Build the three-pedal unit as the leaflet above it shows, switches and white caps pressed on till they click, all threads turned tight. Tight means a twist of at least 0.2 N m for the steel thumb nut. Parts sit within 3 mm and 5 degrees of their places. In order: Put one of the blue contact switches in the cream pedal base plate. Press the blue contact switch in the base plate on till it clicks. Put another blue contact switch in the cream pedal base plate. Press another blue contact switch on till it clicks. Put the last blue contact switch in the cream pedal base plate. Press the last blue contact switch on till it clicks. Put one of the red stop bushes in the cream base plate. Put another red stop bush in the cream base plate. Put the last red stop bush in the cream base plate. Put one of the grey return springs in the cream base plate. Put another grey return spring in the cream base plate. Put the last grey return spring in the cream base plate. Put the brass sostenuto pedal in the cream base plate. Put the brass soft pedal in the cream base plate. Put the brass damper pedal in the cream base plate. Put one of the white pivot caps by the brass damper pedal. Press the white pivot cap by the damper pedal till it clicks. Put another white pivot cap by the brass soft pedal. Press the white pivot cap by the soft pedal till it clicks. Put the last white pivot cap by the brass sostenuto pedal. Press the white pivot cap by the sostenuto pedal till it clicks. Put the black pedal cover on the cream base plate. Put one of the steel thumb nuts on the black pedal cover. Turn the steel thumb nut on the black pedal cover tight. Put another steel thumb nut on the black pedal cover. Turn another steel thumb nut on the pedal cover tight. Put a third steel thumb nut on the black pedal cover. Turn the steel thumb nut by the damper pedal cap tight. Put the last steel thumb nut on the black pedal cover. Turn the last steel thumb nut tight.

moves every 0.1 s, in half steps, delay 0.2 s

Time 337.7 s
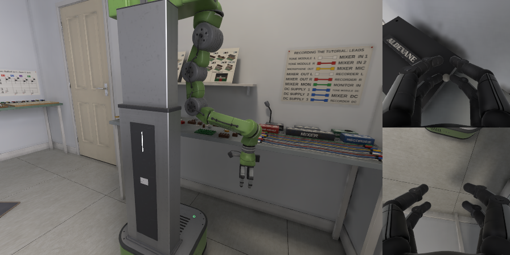C514 R568615441500600500522500597060t518462647i518538647m482538647r482462647e508532485 L435560679483565574597500522010t518513647i518487646m482486647r482514647e435514556

L433492480492482498500
L434492482493482497500m500505498
L433492483492480496500r500495498
L433492483489480495500
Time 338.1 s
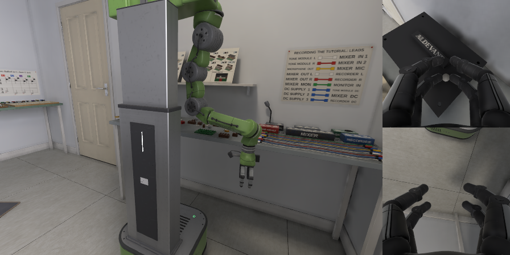C514 R568615441500600500522500598060t518462647i518538647m482538647r482462647e508532485 L420559675475569568594500535010t518513647i518487646m482486647r482514647e432514555

L433490483487482495500m500505498
L429492481487482495500
L422490478489478495500
L413488475491476494500
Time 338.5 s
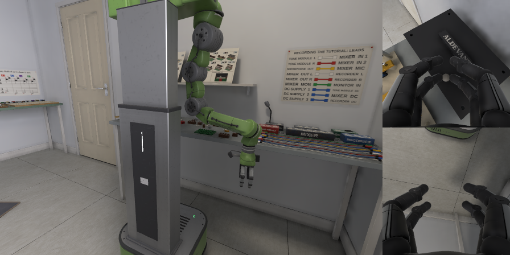C514 R568615441500600500522500598060t518462647i518538647m482538647r482462647e508532485 L405558671469575558588499547010t518513647i518487646m482486647r482514647e428511557

L406488472492474496500m500506498r500494498
L403488471495474496500
L403492471496472498500
L412498473496476498500e473484514
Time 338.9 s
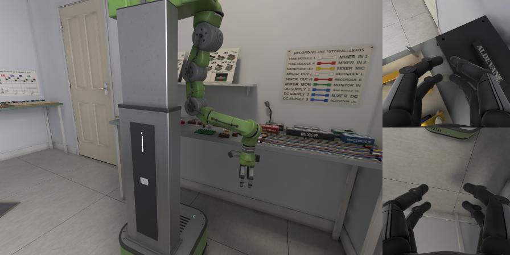C514 R568615441500600500522500597060t518462647i518538647m482538647r482462647e508532485 L386556666463580547578499562010t518513647i518487646m482486647r482514647e423508560

L425510476496480498500e475488512
L447522483497486499500e482496510
L477532491500492500500e492506506
L496528498
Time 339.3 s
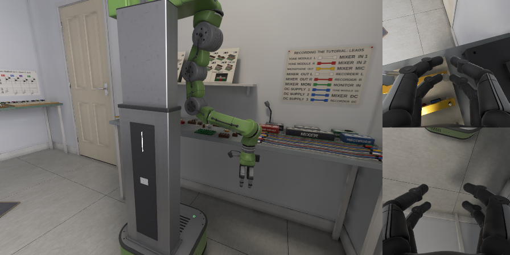C514 R568615441500600500522500598060t518462647i518538647m482538647r482462647e508532485 L369556662458582539568499573010t518513647i518487646m482486647r482514647e417506563

L501522497
L501512497
Lm500507498r500493497
hold
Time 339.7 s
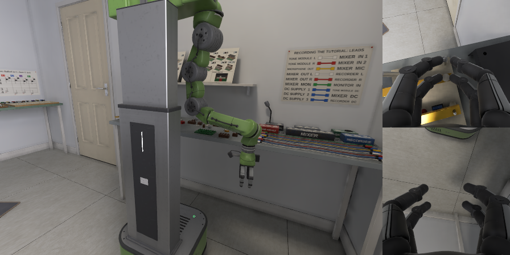C514 R568615441500600500522500598060t518462647i518538647m482538647r482462647e508532485 L366563661457582538565500576010t518513647i518487646m482486647r482514647e416507564

hold
L502498499
hold
hold
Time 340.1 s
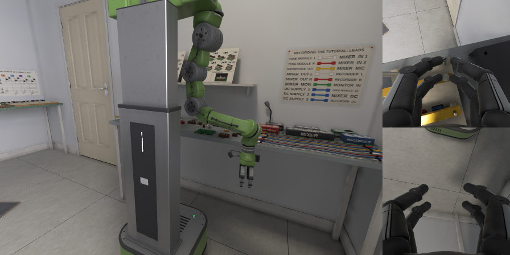C514 R568615441500600500522500598060t518462647i518538647m482538647r482462647e508532485 L366564661457582538565500576010t518513647i518487646m482486647r482513646e416507563

L503500498
L503502498
L503504498r500493498
L501504497m500508497
L501506497
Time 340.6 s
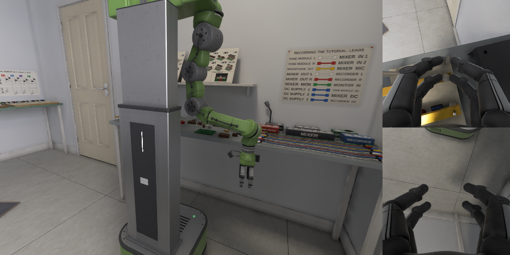C514 R568615441500600500522500598060t518462647i518538647m482538647r482462647e508532485 L367564661457582538566500576010t518513647i518487646m482486647r482513646e416507564

L499508498r500493498
L499508498
L501506497
hold
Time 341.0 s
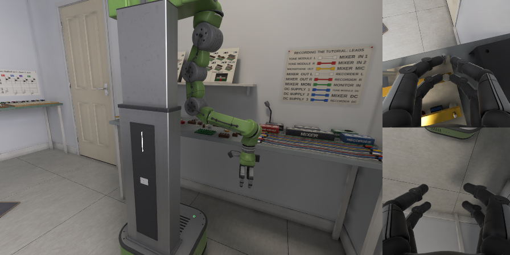C514 R568615441500600500522500598060t518462647i518538647m482538647r482462647e508532485 L367566661457582538566500576010t518513647i518487646m482487647r482514647e416508564

hold
Li500499500r500493497
Lt500506500i500494500m500501498r500500498
Lt500507500i500493500m500499498r500502498
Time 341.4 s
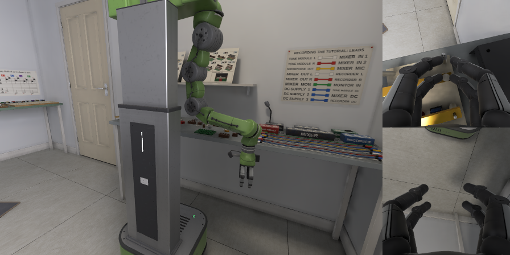C514 R568615441500600500522500598060t518462647i518538647m482538647r482462647e508532485 L367567661457582538565500576010t518513647i518487646m482487647r482514647e416508564

Lm500498498r500503498
Lm500497499r500503499
Lm500496500r500503500
Lm500496501r500503501
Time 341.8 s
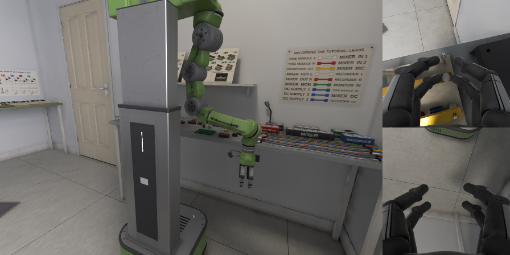C514 R568615441500600500522500598060t518462647i518538647m482538647r482462647e508532485 L367567661457582538566500576023t518520647i518481646m482485645r482516645e416508564

L501492497m500497502r500503502
L501486497
L501480497m500499501
L501478497
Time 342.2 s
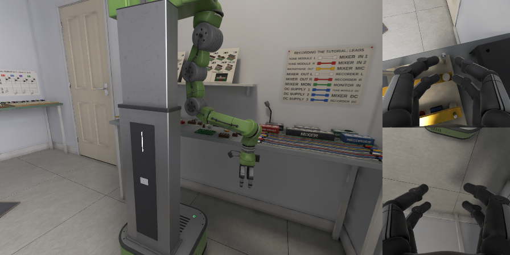C514 R568615441500600500522500598060t518462647i518538647m482538647r482462647e508532485 L367566661457582538566500576024t518520647i518480646m482481646r482520646e416508563

L499482498
hold
hold
L501498497t500499500m500501500r500499500
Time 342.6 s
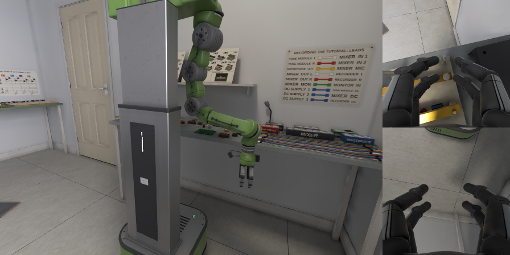C514 R568615441500600500522500598060t518462647i518538647m482538647r482462647e508532485 L367563661457582538566500576024t518520647i518480646m482480647r482520647e416507563

Lt500495500i500505500m500505500r500495500
hold
Lt500495500m500505500r500494500
Lt500495500i500505500m500505500r500494500
Lt500495500i500505500m500505500r500494500
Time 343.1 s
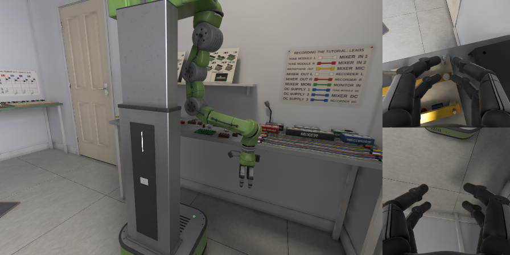C514 R568615441500600500522500598060t518462647i518538647m482538647r482462647e508532485 L367563661457582538566500576016t518516647i518484646m482484647r482516647e416507563

Lt500495500i500505500m500505500r500494500
Lt500495500i500505500m500505500r500494500
Lt500495500i500505500m500505500r500494500
Lt500495500i500505500m500505500
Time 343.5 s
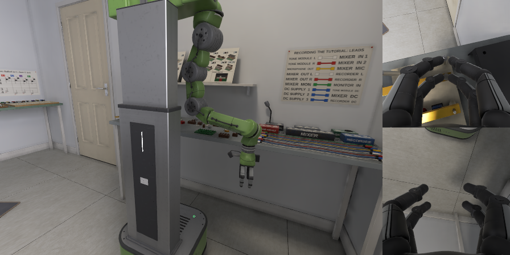C514 R568615441500600500522500598060t518462647i518538647m482538647r482462647e508532485 L367563661457582538566500576005t518510647i518489647m482490647r482510647e416507563

Li500505500m500504500
L501502497t500495498i500507497m500508496r500491496
L501506497t500494497i500509496m500510495r500489495
L501510497t500496498i500506497m500507497r500493497
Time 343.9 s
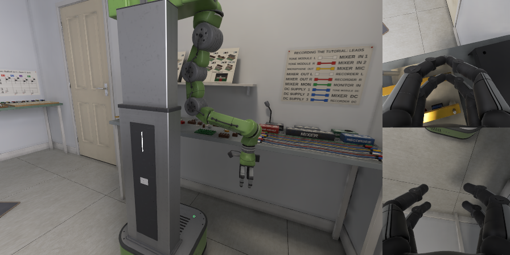C514 R568615441500600500522500598060t518462647i518538647m482538647r482462647e508532485 L367563661457582538566500576000t518506647i518492647m482493648r482507648e416507563

L501514497t500496498r500493497
L501522497
L499530496
L499536496497500499500m500506498
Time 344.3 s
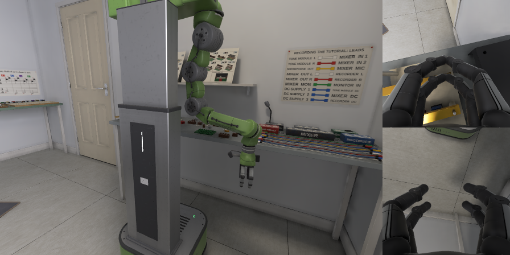C514 R568615441500600500522500598060t518462647i518538647m482538647r482462647e508532485 L367564661457582538566499576000t518505647i518493647m482493647r482505647e416507563

L499544496r500494498
L499546496t500497498i500505498m500506498
L499548496
hold
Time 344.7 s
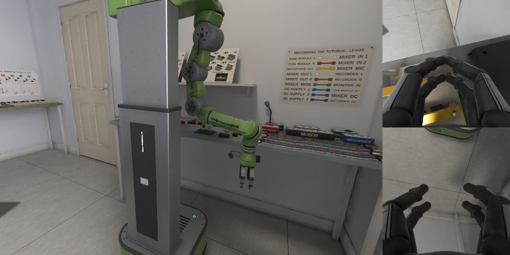C514 R568615441500600501522499598060t518462647i518538647m482538647r482462647e508532485 L367564661456581539566499575000t518505647i518493647m482493646r482505646e416508564

Lr500495499
hold
L498540494
L498530494m500506499
L499514496r500496499
L499498496t500497499i500504498m500506498
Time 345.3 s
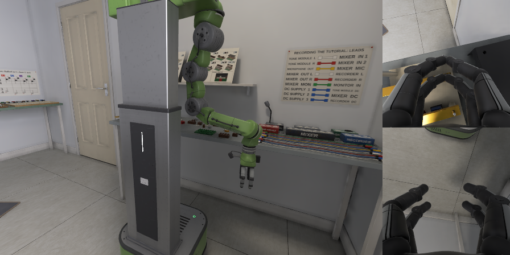C514 R568615441500600501522500597060t518462647i518538647m482538647r482462647e508532485 L367564661456581539566499575000t518506646i518493647m482492646r482505646e416508564

L504486495
L511480495500502500500m500505498r500496498
L531478496501508502500t500499498i500502498m500502498r500498498
L556486493501512502500t500507500i500495500m500494500r500507500
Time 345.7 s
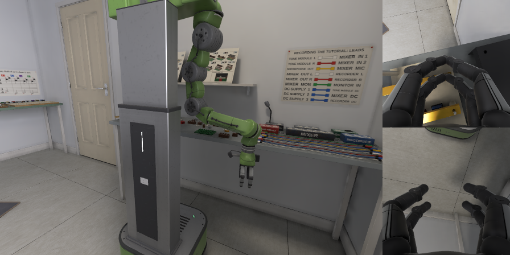C514 R567615442500600500522500598060t518462647i518538647m482538647r482462647e508532485 L367563661457582537566500576000t518506646i518493647m482493647r482506647e416507563

L578490493501516502500t500514500i500487500m500487500r500515500
L595496491503520501500t500515501i500486501m500485501r500516501
L604500490503522501500t500509500m500490500r500511500
L607504490501524502500
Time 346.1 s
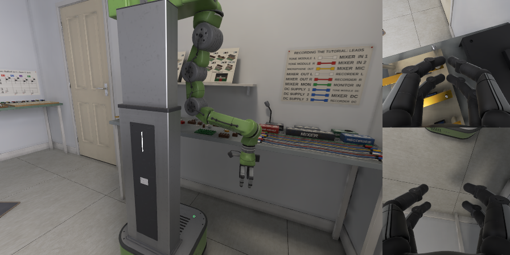C514 R568615441500600500522500598060t518462647i518538647m482538647r482462647e508532485 L378560660460582541572500570007t518512646i518489646m482488646r482511646e421509559

L607502490502524503500i500499500m500499500r500501500
L607502490503524501500
L607504490503524501500r500499500
L608504492503522501500t500499500m500501500
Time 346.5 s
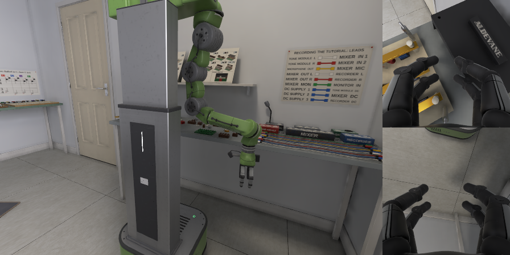C514 R568615441500600500522500598060t518462647i518538647m482538647r482462647e508532485 L401560658466580549582501557026t518521646i518479647m482479646r482522646e428512550

L608502492503522501500i500501500
L607502490503524501500r500499500
L607504490502524499500m500501500
L607504490502524499500
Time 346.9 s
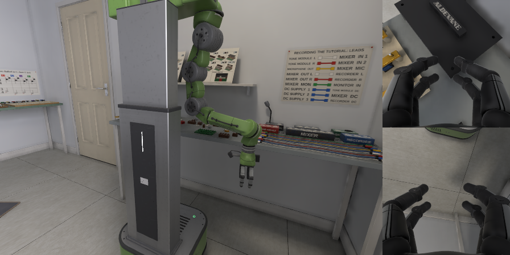C514 R568615441500600500522500598060t518462647i518538647m482538647r482462647e508532485 L425561656474579556591501542025t518520646i518479647m482479647r482521646e433514545

L607502490502524499500e517498493
L605502491503524501500e518496495
L608502492504524499500e519498499
L607504490503524498500
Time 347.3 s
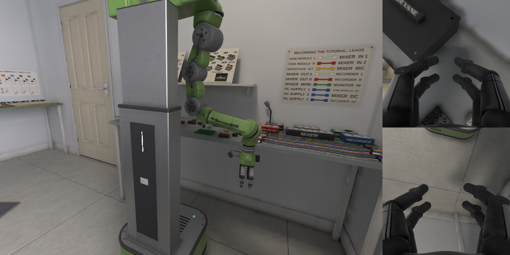C514 R568615441500600500522500598060t518462647i518538647m482538647r482462647e508532485 L448562654483578560597501526024t518520646i518480647m482480646r482520646e437515542

L601502489502524499500
L594500492504522499500
L584502492503520498500
L576502492503518498500
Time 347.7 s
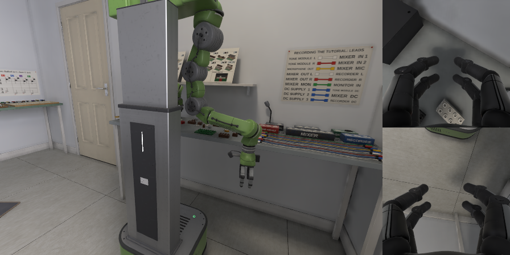C514 R568615441500600500522500598060t518462647i518538647m482538647r482462647e508532485 L472562652494576564600501508024t518520646i518480647m482480646r482520646e441514543

L572500492503516498500
L570500493504516499500
L569502492504516499500
L569500492506516498500
